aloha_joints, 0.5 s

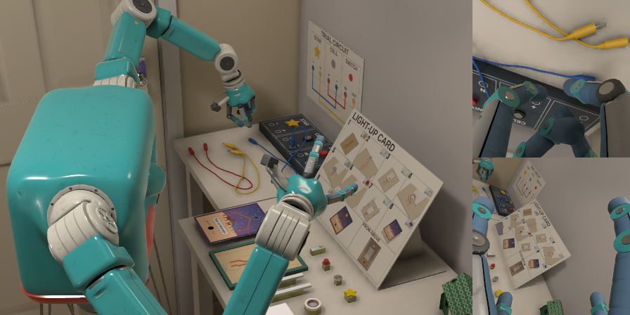R joints 36 46 8 118 106 -66 78, 438 -194 432, 32 94 -11, 94 -33 -12, 126, tips 0 -73 123, 72 0 123, 0 72 123, -72 0 123. L joints 13 111 -48 94 112 -37 -15, 351 662 112, 31 6 -95, -95 9 -30, 0, tips 0 25 123, 15 0 123, 0 17 79, -15 0 123. Torso joints 458. Base. Camera 290 -1390 1159, 1 87 -50, 100 -2 -2
[0.226, 1.935, -0.834, 1.646, 1.955, -0.643, -0.256, 0.00, 0.000, 0.025, 0.123, 0.015, 0.000, 0.123, 0.000, 0.017, 0.079, -0.015, 0.000, 0.123, 0.634, 0.809, 0.134, 2.059, 1.844, -1.145, 1.357, 1.00, 0.000, -0.073, 0.123, 0.072, 0.000, 0.123, 0.000, 0.072, 0.123, -0.072, 0.000, 0.123, 0.458, 0.000, 0.000, 0.000]

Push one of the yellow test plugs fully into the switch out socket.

[0.270, 1.747, -0.831, 1.468, 1.893, -0.901, -0.479, 0.00, 0.000, 0.025, 0.123, 0.015, 0.000, 0.123, 0.000, 0.017, 0.080, -0.015, 0.000, 0.123, 0.634, 0.809, 0.134, 2.059, 1.845, -1.146, 1.357, 1.00, 0.000, -0.073, 0.123, 0.072, 0.000, 0.123, 0.000, 0.072, 0.123, -0.072, 0.000, 0.123, 0.457, 0.000, 0.000, 0.000]
